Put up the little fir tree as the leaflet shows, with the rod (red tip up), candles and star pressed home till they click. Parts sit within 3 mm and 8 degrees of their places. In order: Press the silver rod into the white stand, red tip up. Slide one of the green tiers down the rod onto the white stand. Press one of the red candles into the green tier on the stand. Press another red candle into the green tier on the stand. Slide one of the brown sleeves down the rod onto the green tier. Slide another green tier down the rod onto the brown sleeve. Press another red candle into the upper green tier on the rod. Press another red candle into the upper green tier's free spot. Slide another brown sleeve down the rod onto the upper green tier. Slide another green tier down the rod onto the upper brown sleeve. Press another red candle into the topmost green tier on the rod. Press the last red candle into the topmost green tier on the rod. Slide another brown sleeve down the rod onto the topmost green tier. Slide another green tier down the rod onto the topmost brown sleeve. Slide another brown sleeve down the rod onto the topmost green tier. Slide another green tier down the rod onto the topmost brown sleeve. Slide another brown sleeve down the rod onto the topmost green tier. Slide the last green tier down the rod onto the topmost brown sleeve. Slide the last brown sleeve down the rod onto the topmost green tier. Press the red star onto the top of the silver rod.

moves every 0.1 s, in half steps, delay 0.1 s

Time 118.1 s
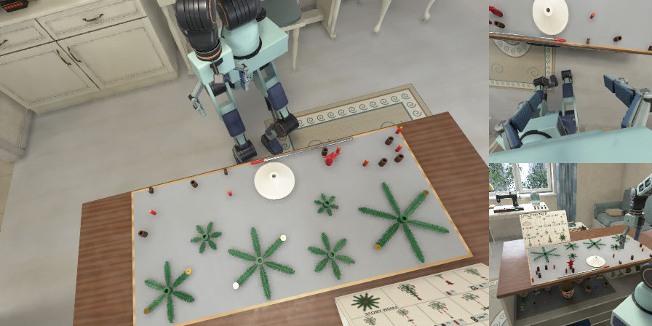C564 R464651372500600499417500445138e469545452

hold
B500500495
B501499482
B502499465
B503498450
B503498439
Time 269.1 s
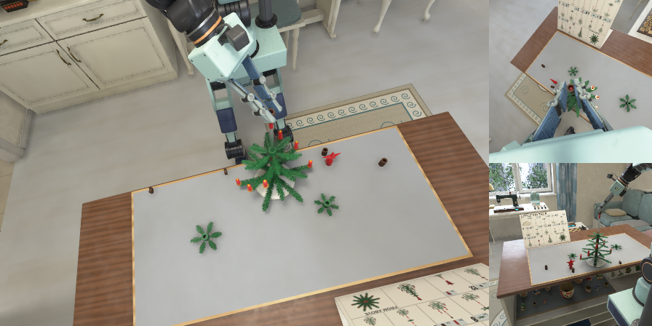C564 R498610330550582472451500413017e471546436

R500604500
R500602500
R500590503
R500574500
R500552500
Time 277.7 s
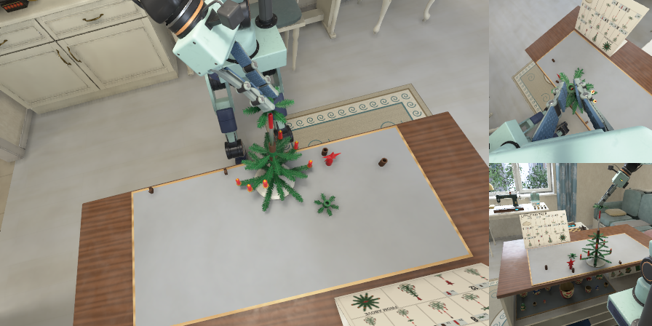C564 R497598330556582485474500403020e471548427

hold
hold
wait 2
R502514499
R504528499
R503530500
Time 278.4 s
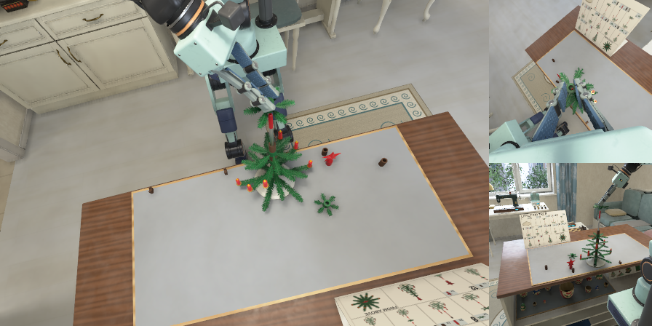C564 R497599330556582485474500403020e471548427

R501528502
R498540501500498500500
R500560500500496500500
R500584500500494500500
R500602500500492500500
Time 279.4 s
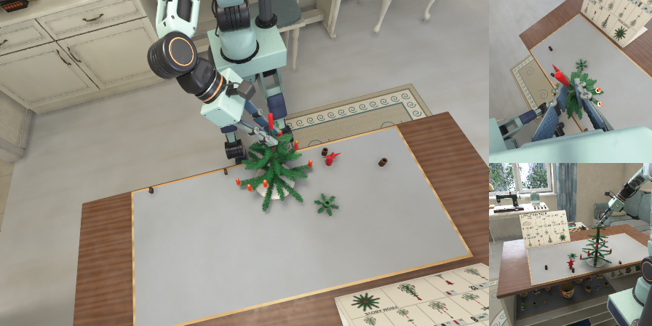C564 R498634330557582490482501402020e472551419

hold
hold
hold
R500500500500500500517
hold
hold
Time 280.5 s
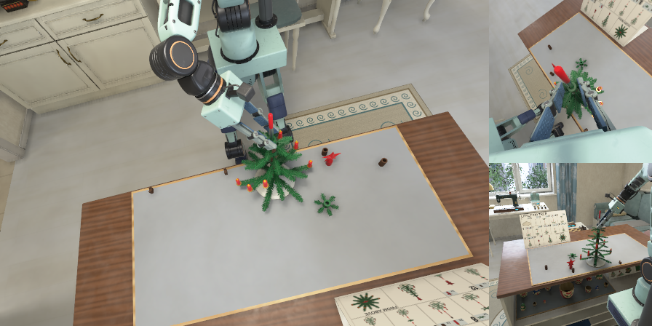C564 R496635331557582490482500402034e472550420

R487468566
R521486576
R554506575503496500500
R577526561
R585538543500498500500
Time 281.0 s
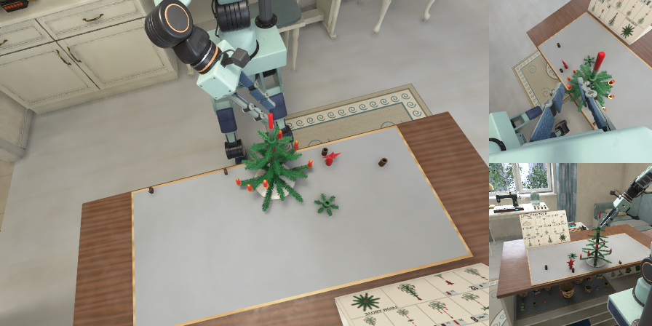C564 R498630347557582491484500401034e470546436

R590546524
R590550511
R592556501
R589556494
R589560488500502500500
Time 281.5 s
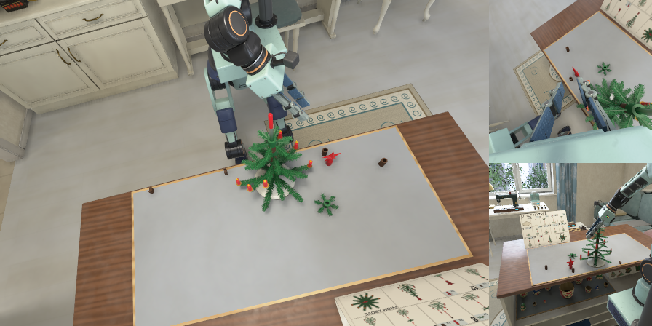C564 R522642354557582491485500401034e473546438

R588562484
R585564484
R584564482497502500500
R581564482497504500500
R581566482
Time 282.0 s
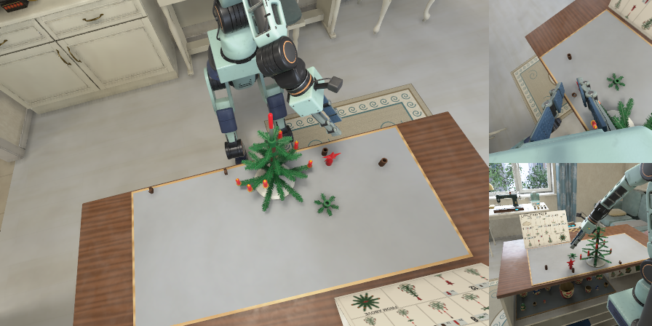C564 R545659350556582491484500401034e481550423

R580568483500504500500
R577570483
R578572484499504498500
R577574483
R574572483497504500500e552550449
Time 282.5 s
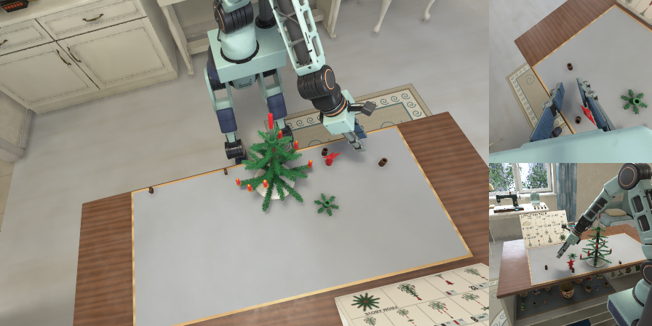C564 R567678346556582490481501402034e494560406

R568568485e549552456
R554558489e537544464
R534540490499502498500
R516518492
hold
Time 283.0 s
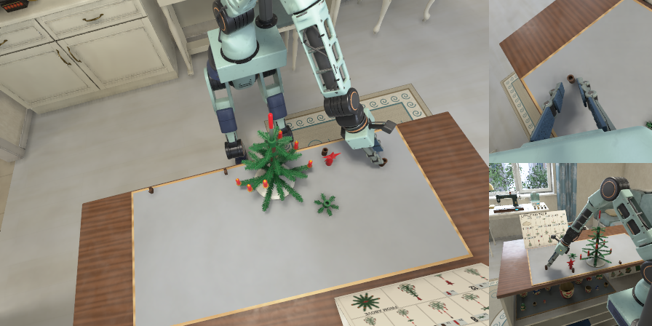C564 R583694343556582489479501402034e505572396

hold
hold
hold
hold
hold
R515512496
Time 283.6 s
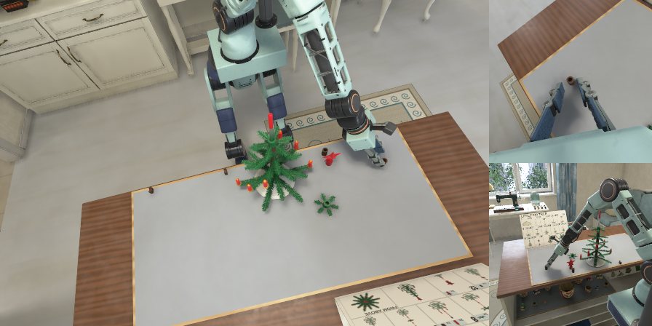C564 R583695343556582488479500402034e505572395

R529524491
R530530493
R522524495
R510514497
hold
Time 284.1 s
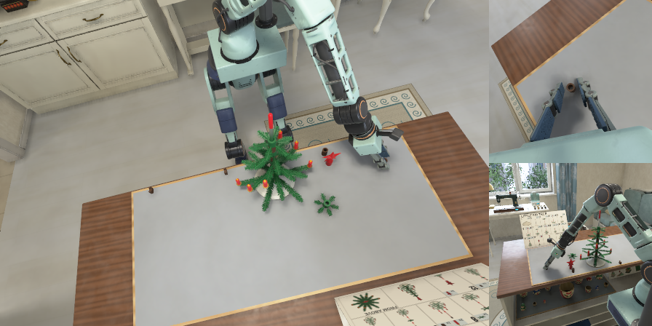C564 R589700341556582488479501402034e509578392

hold
R498500501500500500466
R500500500
hold
hold
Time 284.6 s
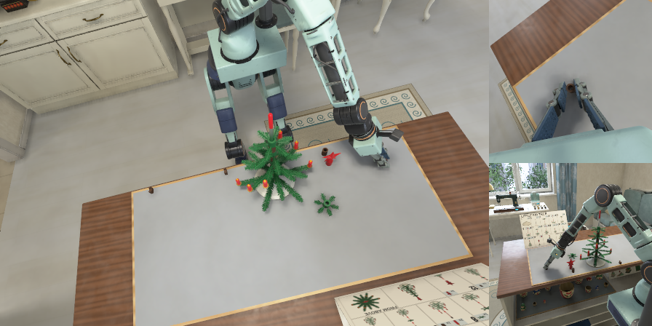C564 R589701341556582488479500402017e509578391

hold
hold
hold
hold
R494476499500504500500
R486450496500510500500
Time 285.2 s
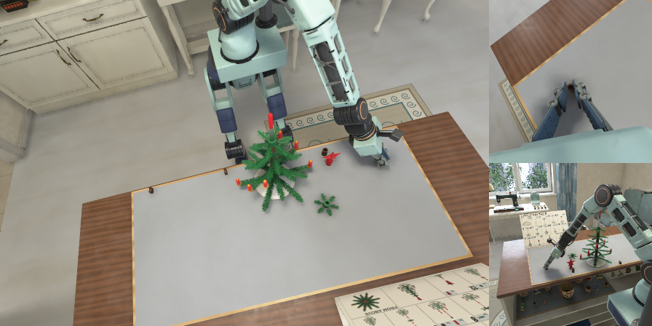C564 R589700341556582488478501402017e509578391

R471424490498516501500
R459412488500520500500
R445408484500524500500
R438410481500526500500
R436416483500526500500
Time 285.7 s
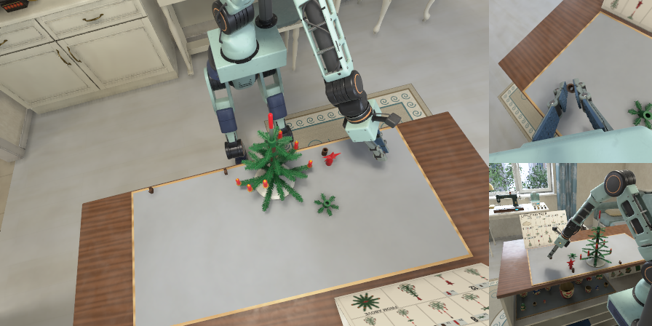C564 R578679338553582478461500408017e504565405

R435416481501528502500
R431416479501530502500
R431416479501532502500
R432418481500532500500
R432416481498532501500
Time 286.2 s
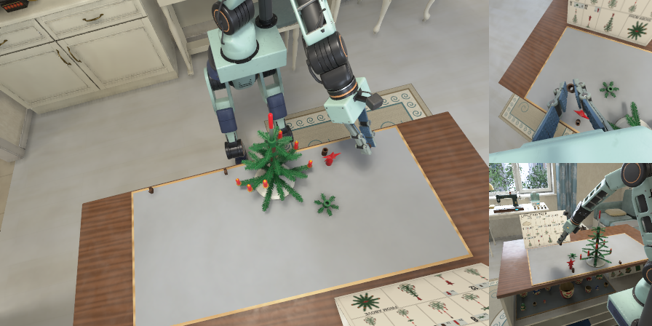C564 R560656333546582465438501421017e496553422

R431416482500534503500
R429416484501534502500
R429416486500534500500
R427416488498534501500
R428416492500534503500
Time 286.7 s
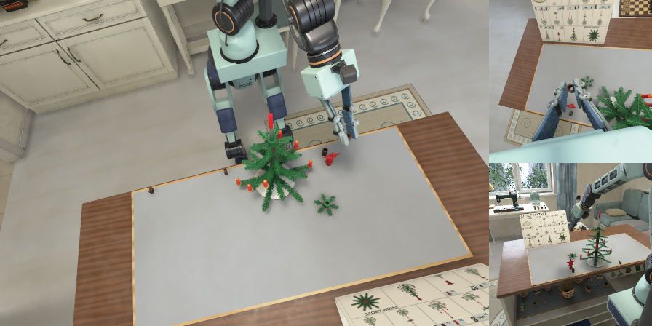C564 R541634329533582453417501444017e485547436

R428418495501534502500
R426420499500534500500
R423420501498532501500
R423422504500532503500
R421428508501532502500
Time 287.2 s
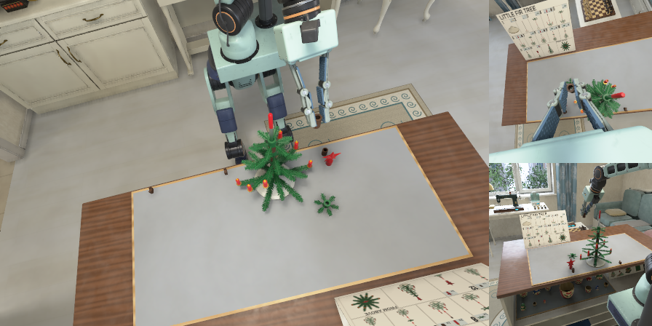C564 R521612329517582445404501471017e471545444

R417434509500532503500
R414444509500530503500e463502518
R430472506501524502500
R452494501500516500500
R473502499
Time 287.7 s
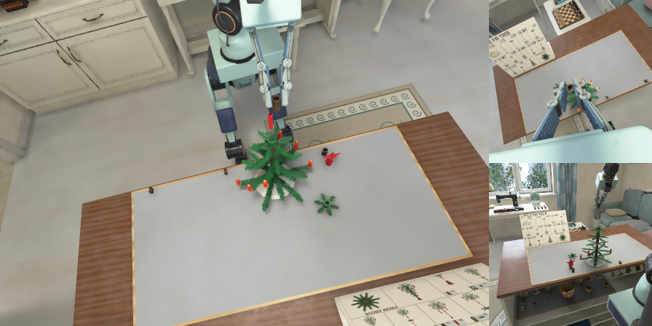C564 R501599331503582443400501496017e461546450

hold
R500500500
hold
hold
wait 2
R502512499
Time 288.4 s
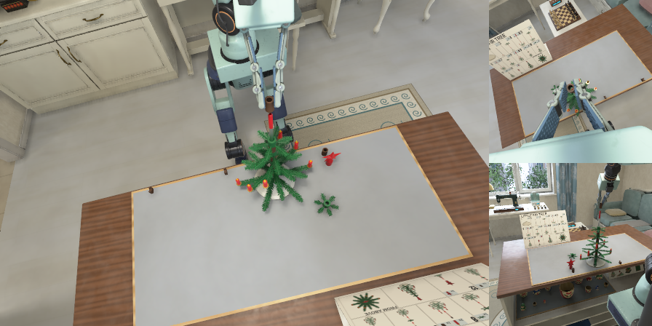C564 R499599331502582443400500498017e460546450

R500524497
R500526497
R500524500
R498532501
R498548501
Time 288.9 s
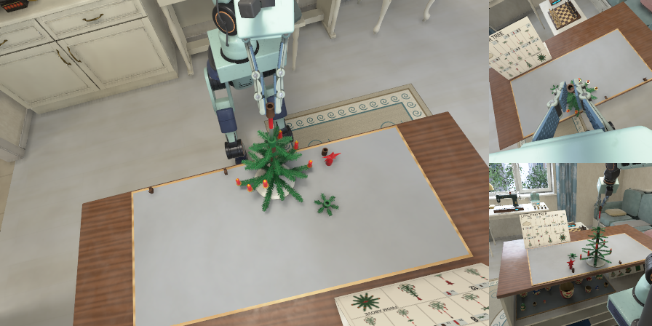C564 R499605331502582443400500498017e460546450

R500570500
R500586500
R500584500
R498568501
R500548503
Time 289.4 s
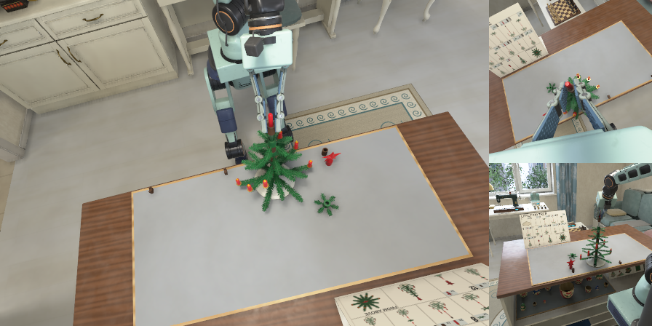C564 R499623331501582442400500498017e463545449

R501530502
hold
R500504500
hold
hold
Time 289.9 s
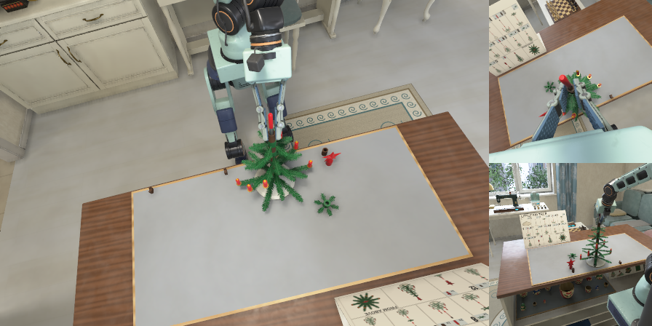C564 R499630331502582442400500498017e465545448

R500502500501500502517
hold
hold
hold
hold
hold
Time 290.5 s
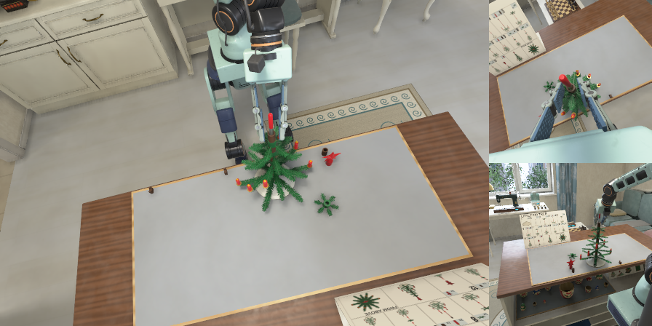C564 R499631331501582443400500498034e466545447

R503492510500502500503
R509478529500506500500
R527476535500516500500
R555484522500526500500
R581504498500532500500
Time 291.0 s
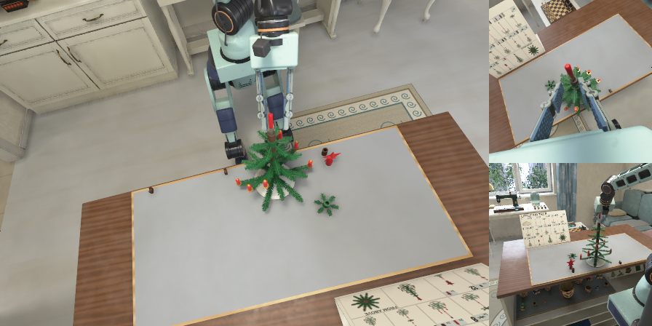C564 R503626336497582443400500506037e463545450

R590524474500536500500
R590540459498538501500
R586550450498540501500
R573560447500538500500e636548432
R560570447499536498500e625560435
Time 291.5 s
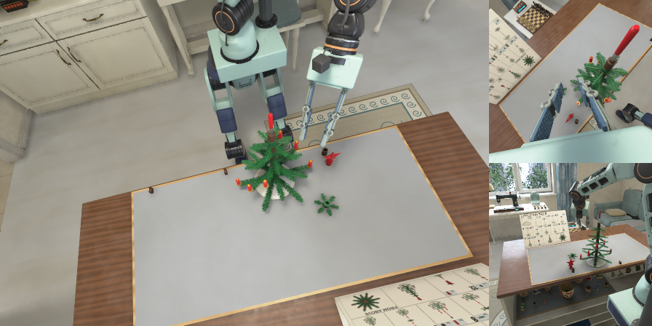C564 R526636328476582448409499541037e491549434

R554578452497536500500
R547588456497538500500
R542594463497538500500
R537596469497536500500
R535600473497536500500
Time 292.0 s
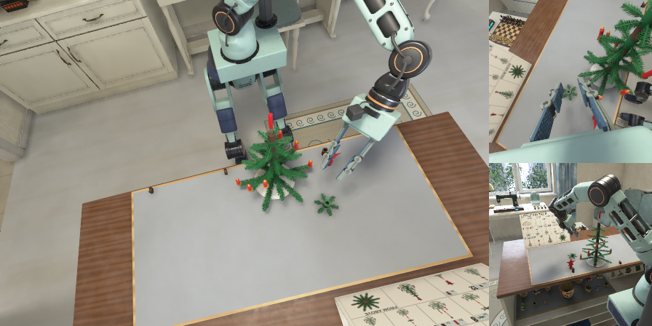C564 R539659316459582460429499571037e522569416

R532604476499536498500
R526608478499536498500
R517608480499534498500
R508592485499528498500
R498568488499518498500
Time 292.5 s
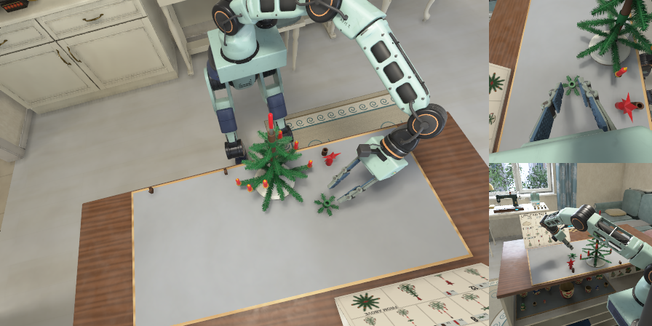C564 R546687310448582476457499590037e536600398

R494538492499510498500
R496516495
hold
hold
hold
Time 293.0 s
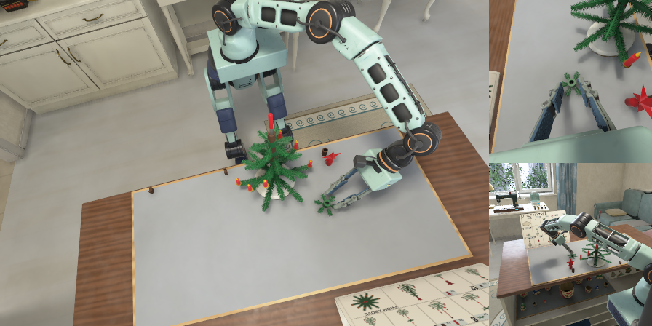C564 R545694309447582479463500593037e536611393

hold
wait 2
R487514497
R476530496
R474534493
R479528494
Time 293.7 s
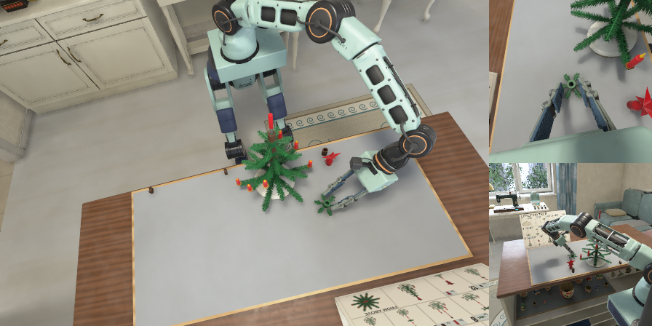C564 R543697308447582479463500593037e536610393

hold
R497506500
R500500500
R500500500500500500463
hold
